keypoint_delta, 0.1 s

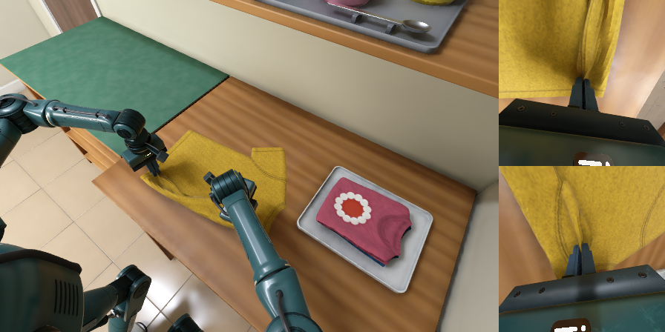R -20 663 333, 13 96 23, 41 -26 87, 4. L -307 672 476, 0 100 1, -72 1 -69, 2. Base. Camera 1492, -1 81 59, 100 1 0

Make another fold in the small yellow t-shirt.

R500500500502499504498501496 L499496500503500504496500498 B500500500
